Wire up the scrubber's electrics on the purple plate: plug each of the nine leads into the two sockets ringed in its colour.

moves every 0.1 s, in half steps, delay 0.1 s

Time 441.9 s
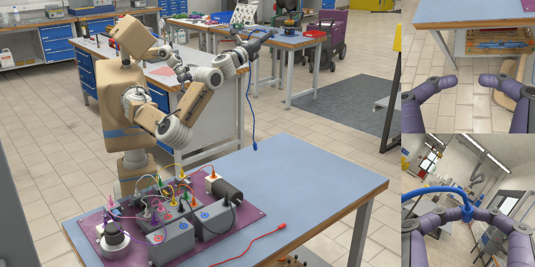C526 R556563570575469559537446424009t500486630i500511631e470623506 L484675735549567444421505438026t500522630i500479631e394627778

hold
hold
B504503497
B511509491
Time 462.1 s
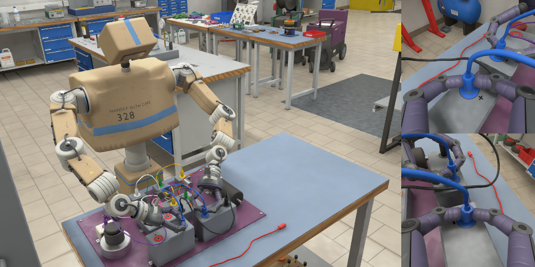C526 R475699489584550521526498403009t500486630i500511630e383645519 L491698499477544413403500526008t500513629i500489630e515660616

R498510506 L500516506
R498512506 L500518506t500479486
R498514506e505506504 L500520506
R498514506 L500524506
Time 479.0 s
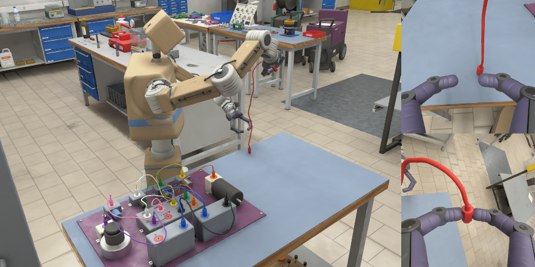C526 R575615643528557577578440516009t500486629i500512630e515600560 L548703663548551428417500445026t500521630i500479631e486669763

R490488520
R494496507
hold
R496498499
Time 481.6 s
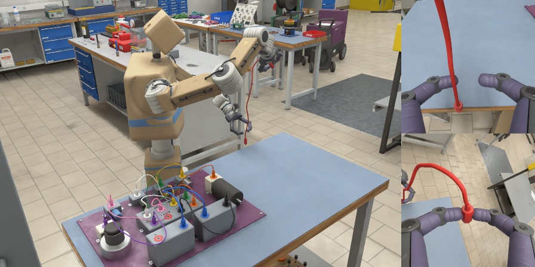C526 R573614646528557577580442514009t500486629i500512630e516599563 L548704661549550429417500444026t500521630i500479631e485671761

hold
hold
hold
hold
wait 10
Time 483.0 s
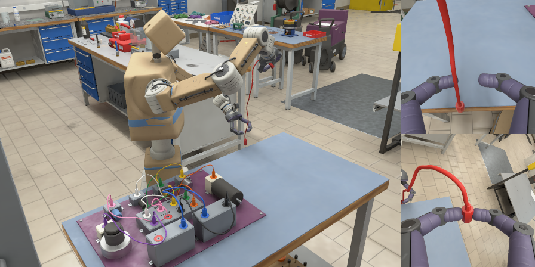C526 R573614646528557577580442514009t500486629i500512630e516599563 L548704661549550429417500444026t500521630i500479631e485671761

hold
hold
hold
hold
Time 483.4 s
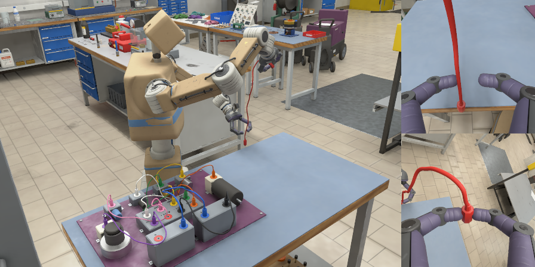C526 R573614646528557577580442514009t500486629i500512630e516599563 L548704661549550429417500444026t500521630i500479631e485671761

hold
hold
hold
hold
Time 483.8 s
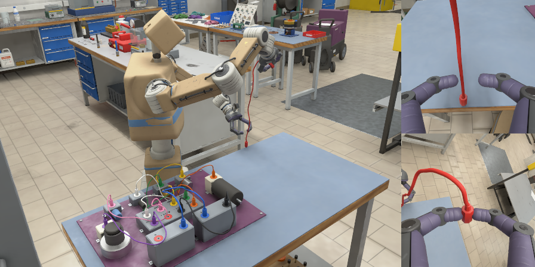C526 R573614646528557577580442514009t500486629i500512630e516599563 L548704661549550429417500444026t500521630i500479631e485671761

hold
hold
hold
hold
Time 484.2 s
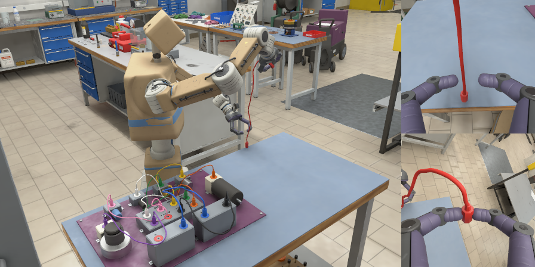C526 R573614646528557577580442514009t500486629i500512630e516599563 L548704661549550429417500444026t500521630i500479631e485671761

hold
hold
hold
hold
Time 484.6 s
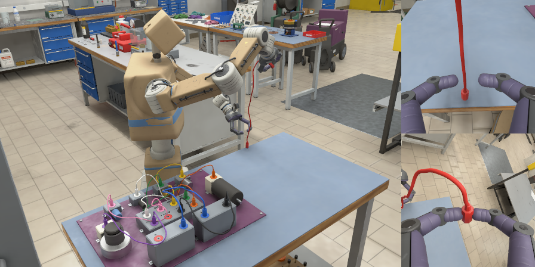C526 R573614646528557577580442514009t500486629i500512630e516599563 L548704661549550429417500444026t500521630i500479631e485671761

hold
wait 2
L496514505502500499500
L497532510504500499500
L499552512511500499500
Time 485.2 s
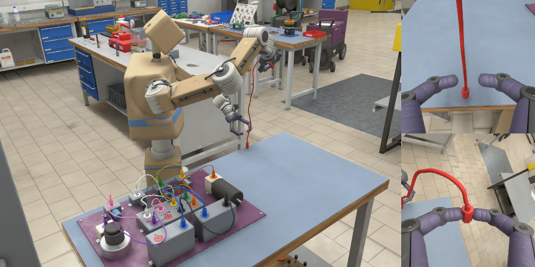C526 R573614646528557577580442514009t500486629i500512630e516599563 L547706662549551429417501444026t500521630i500479631e485671761

L502562509515500498500
L506562500515500498500e507510477
L510554493511500499500e510508474
L510532488
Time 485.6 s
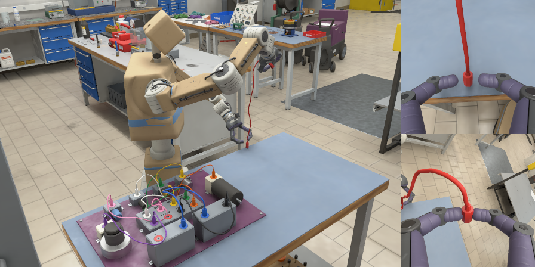C526 R573614646528557577580442514009t500486629i500512630e516599563 L549718663549557434417506444026t500521630i500479631e484674758

L507516490
L502506492
hold
hold
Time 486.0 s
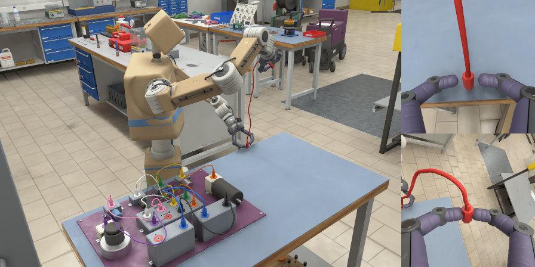C526 R573614646528557577580442514009t500486629i500512630e516599563 L550722661549557434417507444026t500521630i500479631e485675755

L498496501
hold
hold
L499496502
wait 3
Lt500496500i500505500
hold
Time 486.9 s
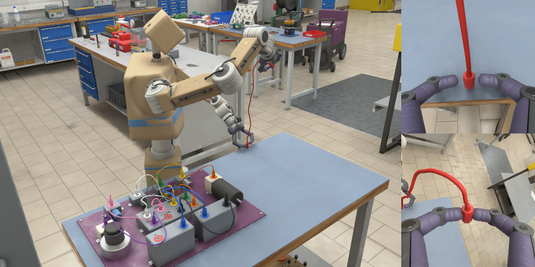C526 R573614646528557577580442514009t500486629i500512630e516599563 L551722661549557434417507444026t500521630i500479631e485675755

Lt500496500i500505500
Lt500497500i500505500
Lt500497500i500505500
Lt500497500i500505500
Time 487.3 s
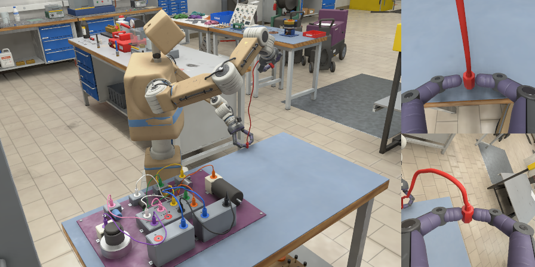C526 R573614646528557577580442514009t500486629i500512630e516599563 L551722661549557434417507444016t500517630i500485631e485675755

Lt500501500i500501500
Lt500492495i500514491
Lt500483488i500526479
Lt500477482i500533469
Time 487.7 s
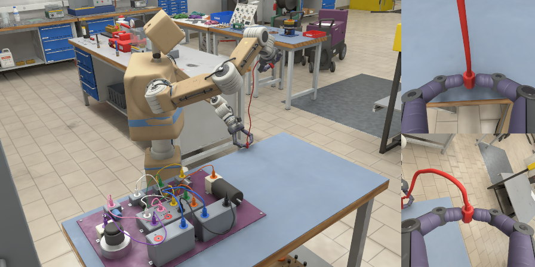C526 R573614646528557577580442514009t500486629i500512630e516599563 L551722661549557434417507444011t500516630i500488631e485675755

R498500493499502502500 L500490500i500532471
R502504478498506501500 L501480498t500476483i500534471
R512512453498512501500e491502474 L502464494502502501500
R522520425497518503500e482504455 L506446487504506501500t500477482i500534470
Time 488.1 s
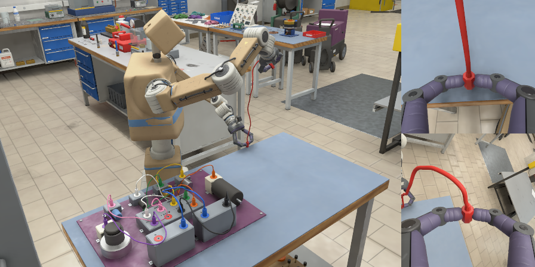C526 R573614644529558576581443513009t500486629i500512630e516599562 L551721661549557434417507444009t500514629i500488630e486675755

R528528404496524505500 L510436480507508498500i500534468
R529534394498526506500 L515434477510512495500
R531542394498528506500 L516438475512514493500
R532546399500530506500 L519440472515514492500
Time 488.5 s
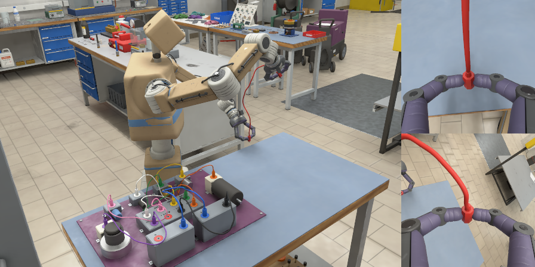C526 R580620626538560570584445502009t500486629i500512630e512602552 L553710658547560434415511449009t500514630i500488631e492669753

R534554406500532508500 L517434470513514491500e552446463
R537564415500534508500 L518424466514516489500
R541572439500532508500 L517416463510514488500
R546580465500532508500i500480485 L515406463506512487500
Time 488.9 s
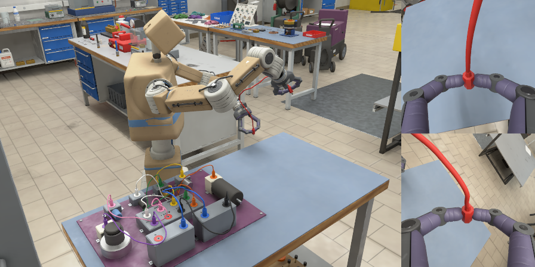C526 R588632606549562561585450483009t500486629i500512630e508609543 L557697651544563436411521460009t500514630i500488631e502659746

R548576493500532508500 L514402467501508488500
R544568519500530506500t500514492i500477482 L511406470501506490500
R535552531501524504500t500516490i500474479 L509422476500504492500e520452475
R523534530501516502500t500519487i500471475 L506446481500502492500e514464481
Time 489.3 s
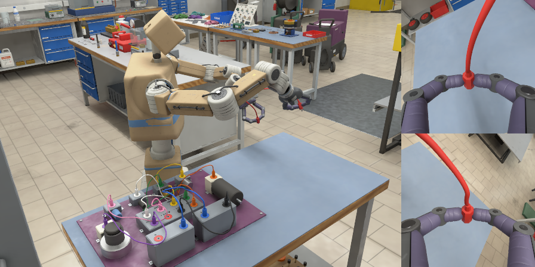C526 R598648602557566549582455464009t500486629i500512630e511616545 L560678644545561435411529466009t500514630i500488631e509648739

R511514520502508501500t500521485i500469471 L501470490
R501504511500504500500t500518488i500472476 L499486498499500498500
Rt500514491i500475481 L498494501
Rt500511494i500480486
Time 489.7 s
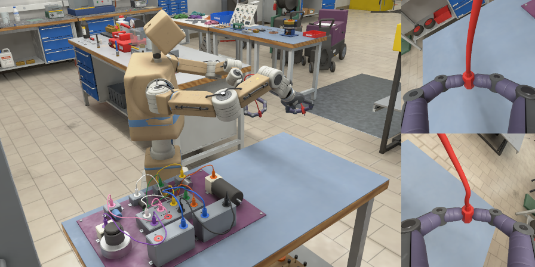C526 R602653606560566545580457458009t500486629i500512630e514619548 L562671641546559434411533467009t500514630i500488631e511643737

Rt500510495i500481487
hold
hold
R498496506 L497498503
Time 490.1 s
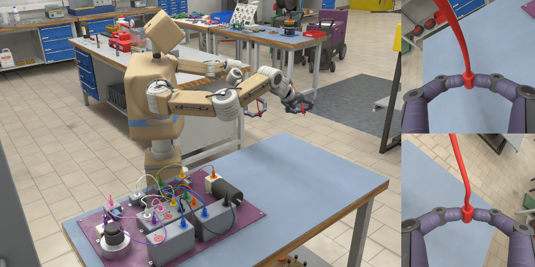C526 R602653606560566545580457458009t500486630i500511630e514618548 L562671641546559434411532467009t500514630i500488631e511643737

hold
hold
hold
hold
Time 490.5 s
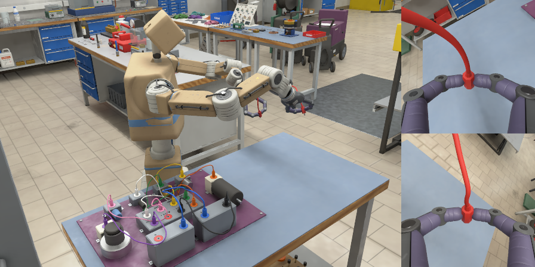C526 R602653607560566545580457458009t500486630i500511630e514618549 L562671641546559434411532467009t500514630i500488631e511643737

hold
hold
hold
hold
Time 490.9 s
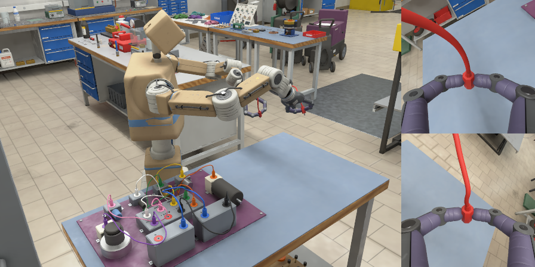C526 R602653607560566545580457458009t500486630i500511630e514618549 L562671641546559434411532467009t500514630i500488631e511643737

hold
hold
hold
hold
B497500495
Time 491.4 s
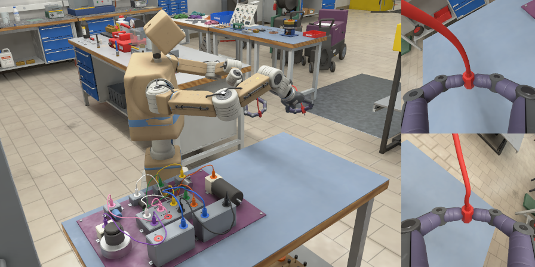C526 R602653607560566545580457458009t500486630i500511630e514618549 L562671641546559434411532467009t500514630i500488631e511643737

B490500482
B481500465
B472500450
B466500439
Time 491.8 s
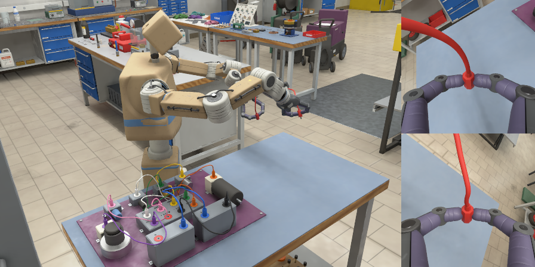C526 R594653596563566541577457452009t500486630i500511630e505618545 L556671633542559431409532473009t500514630i500488631e511643733

B461501429
B459502425
B459501426
B463501434
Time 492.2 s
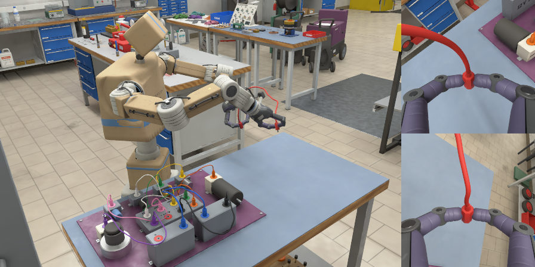C526 R563653566570566528566457438009t500486630i500511630e468618534 L533671610527559424406533491009t500514630i500488631e509643718

B467500442
B475500455
B484500471
R501498502 B494500486
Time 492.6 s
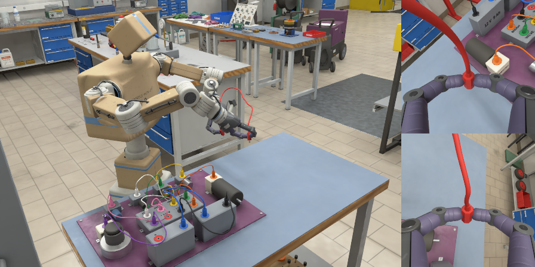C526 R535653548573566517556457429009t500486630i500511630e435618531 L513671596516559421406533505009t500514630i500488631e505643705

B501495488
B507486477
B511476460
B514469446
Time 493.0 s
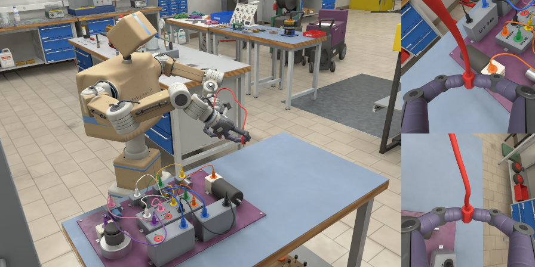C526 R530653539574566513552457426009t500486630i500511630e426618528 L510671588511559420406532511009t500514630i500488631e506643698

B516462434
B517459429
B517458426
B516460429
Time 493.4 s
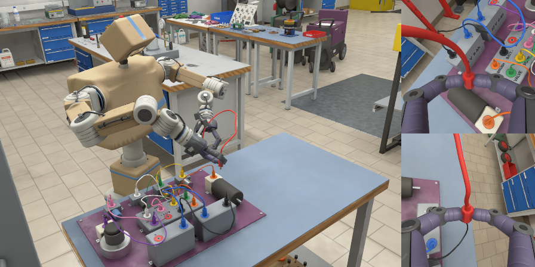C526 R505653500575566499537457418009t500486630i500511630e403618511 L494671552496559419410532528009t500514630i500488631e512643664

B515463436
B513469447
B509478462
B505488478
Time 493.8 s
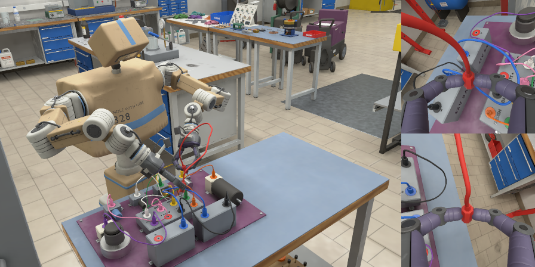C526 R476653470574566486522457412009t500486630i500511630e376618498 L474671523483559421416533543009t500514630i500488631e511643629

hold
hold
hold
hold
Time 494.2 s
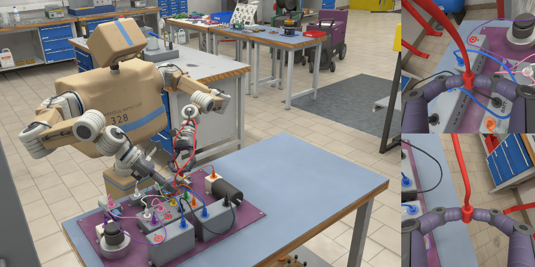C526 R472653468573566484520457412009t500486630i500511630e370618496 L472671521480559422417532545009t500514630i500488631e511643622

hold
hold
hold
hold
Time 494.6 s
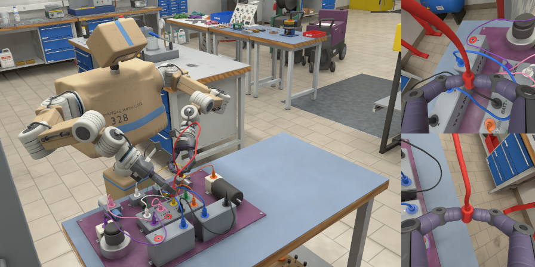C526 R472653467573566484520457412009t500486630i500511630e370618496 L471671520481559422417532545009t500514630i500488631e510643621

R499496504
hold
hold
hold
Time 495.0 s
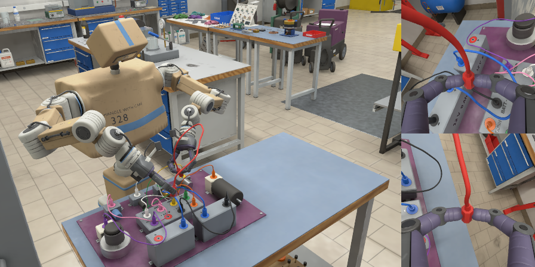C526 R472653467573566484520457412009t500486630i500511630e370618496 L471671520481559422417532545009t500514630i500488631e510643622

R500504508502502499500 L491508502502502499500
R499514512507504498500 L482522499505504497500
R493528517512508495500 L472540496507502498500
R490540520516512494500 L470554495508498500500
R484552525521514492500 L471560493507492506500
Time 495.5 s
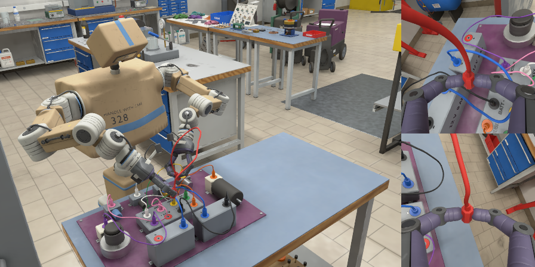C526 R471656469574566485517461410009t500486630i500511630e369621495 L468676519480562424418532548009t500514630i500488631e508645620

R480562525524514490500 L471562492504488514500
R473566521524514490500 L476556491502486515500
R470568516522516490500 L479552494500484515500
R473562513523514484500 L485540494496482522500t500475481i500536467e484542512
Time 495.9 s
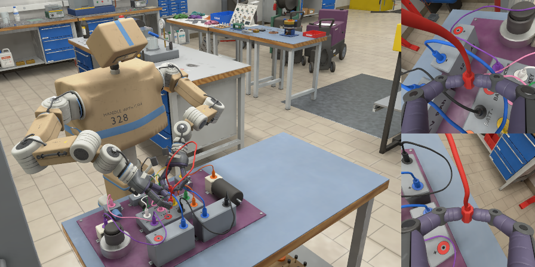C526 R467669473576564488505475403009t500486630i500511630e361632495 L462689517481563425413524543009t500514630i500488631e502653618

R477560514529514479500 L487532494491480531500e487548521
R477556514528512477500t500512493i500480486 L488532497488482534500
R473554513523508478500 L485536502487486532500
R474540509513504485500e463528512 L486532504490490520500
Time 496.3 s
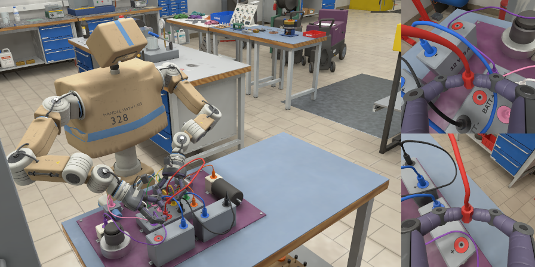C526 R463682475583556491493494400009t500486630i500511630e351643497 L459697515479556420405508530009t500513630i500488631e499663622

R481526507505502491500e479512506 L488524507493496510500
R490512505t500511494i500482488e493508504 L492512506
Re499504502
hold
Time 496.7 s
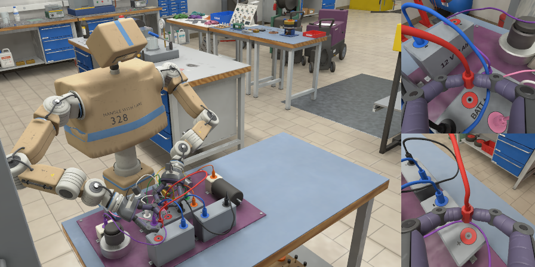C526 R459688476586550492491500400009t500486630i500511630e345647498 L457702515477550416403500526009t500513630i500488631e497670626

hold
hold
hold
L498496501
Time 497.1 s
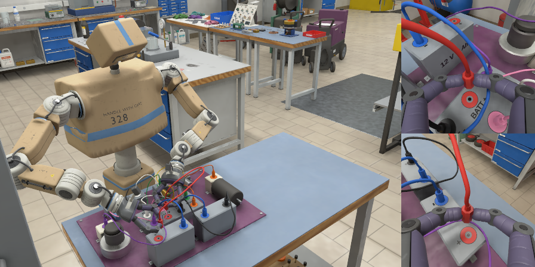C526 R459689476586550492491500400009t500486630i500511630e345646499 L457702515477550416403500526009t500513630i500488631e497670626

hold
hold
L499496502
hold
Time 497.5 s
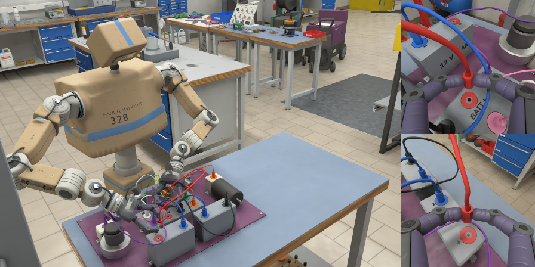C526 R459689476586550492491500400009t500486630i500511630e345646499 L457702515477550416404500526009t500513630i500488631e497670626

hold
hold
R496504501 L502504507e502510499
R490512499498500501500 L503512511501500498500
R485526500 L506526514
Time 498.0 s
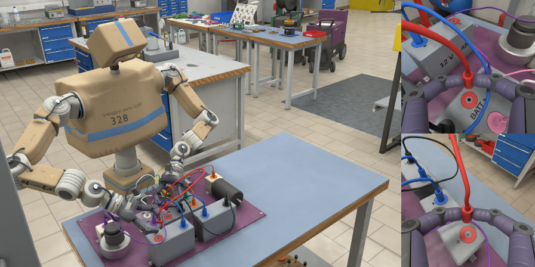C526 R458690476586550492491500400009t500486630i500511630e345647499 L457703516477550416403500526009t500513630i500488631e497670626

R487528500498500501500 L504528514501500496500
R489532501 L503530511
R496520501 L500524508
R499516502 L498522506
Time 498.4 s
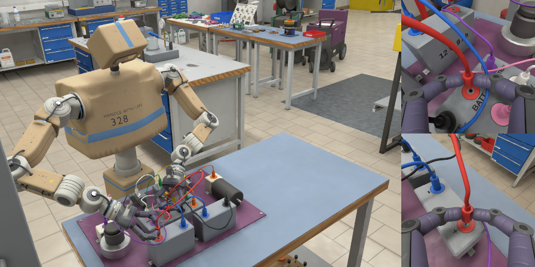C526 R456696475586551492491499400009t500486630i500511630e343649499 L458708517478551417404502526009t500513630i500488631e497673628

R501512502 L498520506
R501508502 L499516504
Rt500512493i500480487 L499514504
Rt500515491i500477483
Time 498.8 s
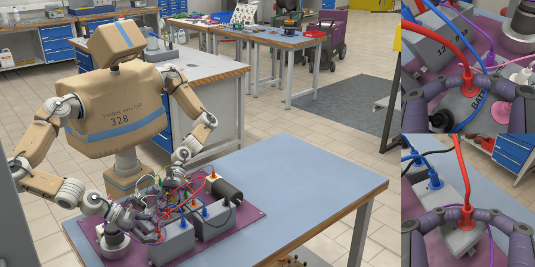C526 R456698475586550492491498400009t500486630i500512630e344651500 L458710517478551417404502526009t500513630i500488631e496673628

Rt500517489i500474480
Rt500519487i500471476 L499510504
Rt500521485i500469473
Rt500523482i500467469
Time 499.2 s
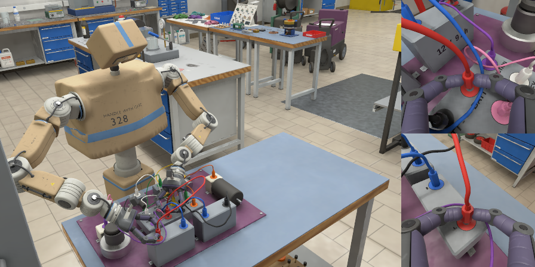C526 R456698475586550492491499400009t500486630i500512630e344651500 L458710517478552417404502526009t500513630i500488631e496673628

hold
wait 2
R499504502
R498508501
R498510501
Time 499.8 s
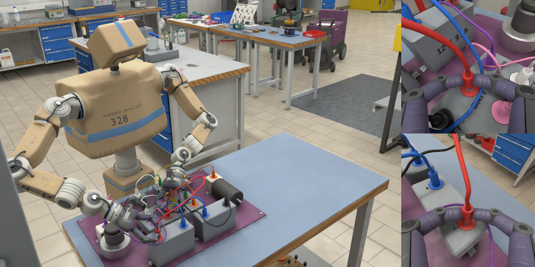C526 R456698475586550492491499400009t500486629i500512630e344651500 L458710517478552417404502526009t500513630i500488631e496673628

R498514501
R499516502
R498518501
R498522501
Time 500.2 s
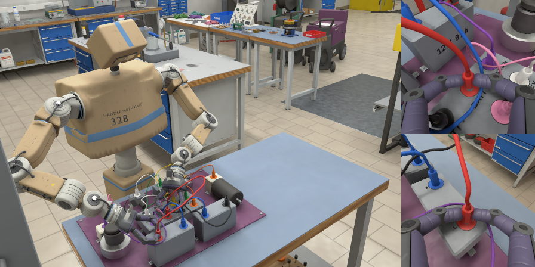C526 R456699475586550491491498400009t500486629i500512630e344652500 L458710517478552417404502526009t500513630i500488631e496673628

R498524501
hold
R498516501
hold
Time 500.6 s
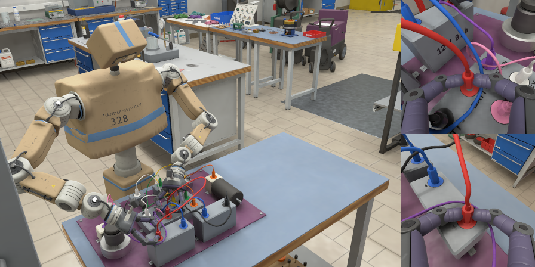C526 R456700475586550491491498400009t500486629i500512630e344652500 L458710517478552417404502526009t500513630i500488631e496673628

hold
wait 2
R499512502 L499504502500498500500
R499508502499500502500 L499498502
R499504502500500500500 L499490502
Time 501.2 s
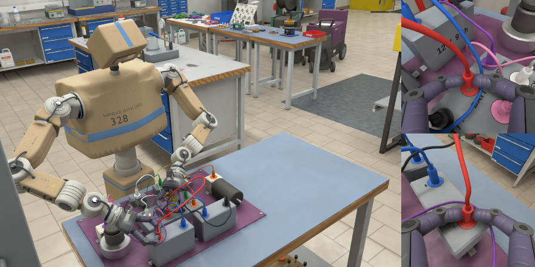C526 R456700475586550491491498400009t500486629i500512630e344652500 L458710518479552417403501526009t500513630i500488631e496673627

R501502502 L499480502
R501500504 L499464498e509484492
L496452493
L496456493
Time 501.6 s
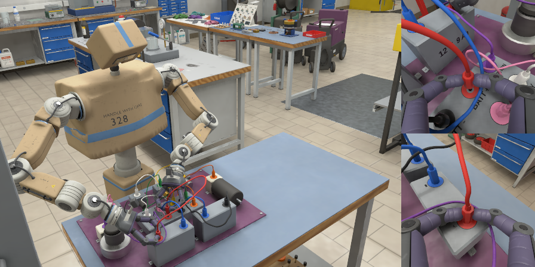C526 R456700475586550491491498400009t500486629i500512630e344652500 L458707517479552417403502525009t500513630i500488631e497672627

L495470494
L499484498
L500492500
hold
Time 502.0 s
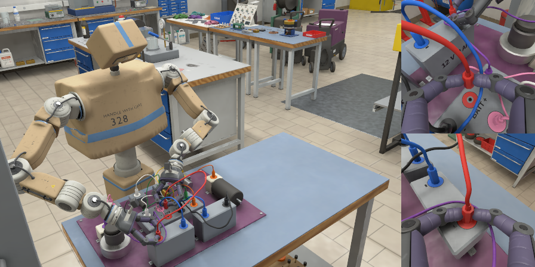C526 R456700475586550491491498400009t500486629i500512630e344652500 L457701515479552417403502525009t500513630i500488631e497669625

hold
hold
hold
hold
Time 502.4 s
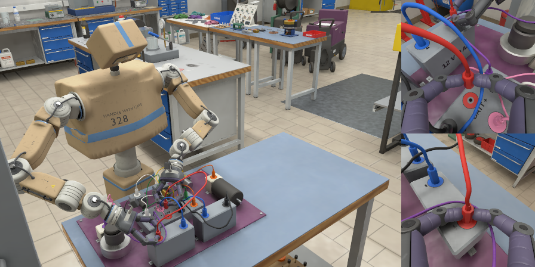C526 R456700475586550491491498400009t500486629i500512630e344652500 L457701515479552417403502525009t500513630i500488631e497669625

hold
L502506509
L502518513
L502530515498500499500
L502538515
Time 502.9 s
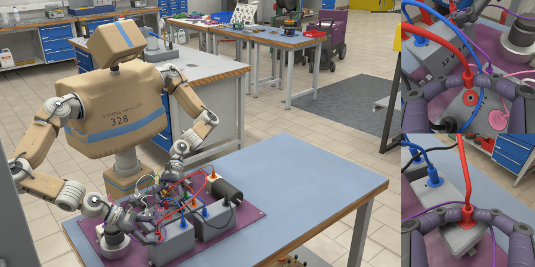C526 R456700475586550491491498400009t500486629i500512630e344652500 L457702516479552417403502525009t500513630i500488631e497670626

L501534511
L500526506
L501518502
L501516504
